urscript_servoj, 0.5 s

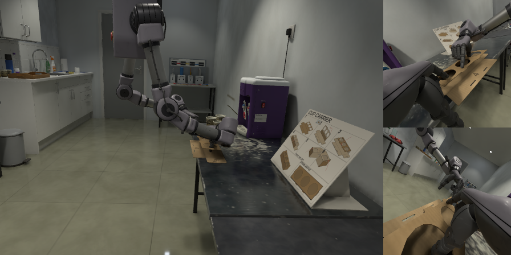R joints 7 4 62 -116 87 70, 375 -53 788, -7 41 -91, -8 91 41, 68, tips 15 -9 123, 26 105 125, 5 44 74, -11 40 66, -27 38 59. L joints -17 12 92 -111 54 120, 341 115 806, -2 -40 -91, -77 59 -25, 69, tips 15 12 123, 25 -100 126, 5 -44 74, -11 -40 66, -27 -37 60. Torso joints 521. Base. Camera -81 -1243 1192, 29 93 -25, 96 -28 5
servoj([0.1242, 0.0615, 1.0877, -2.0213, 1.5269, 1.2228]) # right
rq_move(73) # right
set_thumb([0.015, -0.009, 0.123]) # right
set_index([0.026, 0.105, 0.125]) # right
set_middle([0.005, 0.044, 0.074]) # right
set_ring([-0.011, 0.040, 0.066]) # right
set_little([-0.027, 0.038, 0.059]) # right
servoj([-0.3025, 0.2168, 1.6050, -1.9345, 0.9372, 2.0933]) # left
rq_move(71) # left
set_thumb([0.015, 0.012, 0.123]) # left
set_index([0.025, -0.100, 0.126]) # left
set_middle([0.005, -0.044, 0.074]) # left
set_ring([-0.011, -0.040, 0.066]) # left
set_little([-0.027, -0.037, 0.060]) # left
set_torso([0.521])
set_base([0.000, 0.000, 0.0000])

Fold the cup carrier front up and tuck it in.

servoj([0.1290, 0.0554, 1.0268, -1.9930, 1.5186, 1.1749]) # right
set_thumb([0.016, -0.008, 0.123]) # right
set_index([0.026, 0.109, 0.123]) # right
set_middle([0.005, 0.043, 0.074]) # right
set_little([-0.027, 0.038, 0.060]) # right
servoj([-0.4020, 0.2014, 1.6442, -1.8269, 0.9517, 1.6285]) # left
rq_move(70) # left
set_thumb([0.014, 0.012, 0.123]) # left
set_index([0.026, -0.105, 0.124]) # left
set_middle([0.005, -0.044, 0.073]) # left
set_torso([0.520])
set_base([0.000, 0.000, 0.0003])
